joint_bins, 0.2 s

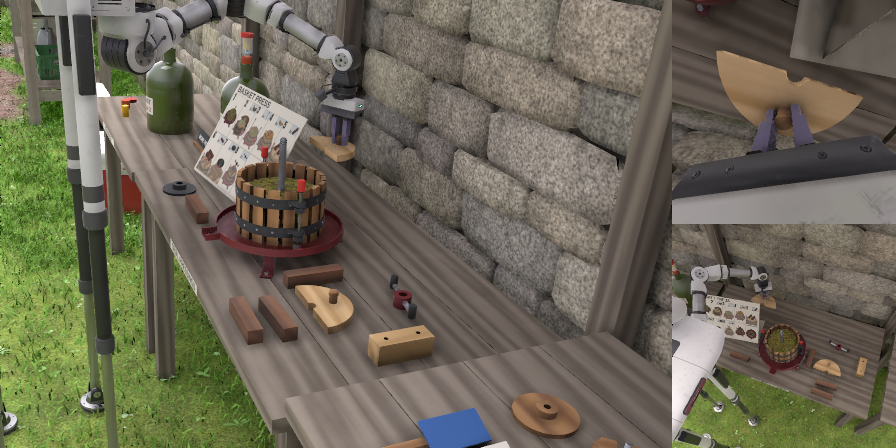R joints -31 111 113 91 67 68 99, 784 -96 197, -1 -2 -100, -51 86 -1, 21. Torso joints 669. Base. Camera -88 -1867 794, 41 82 -40, 91 -42 7

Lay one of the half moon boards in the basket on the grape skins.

136 127 116 137 135 136 107 0 128 128 128 128
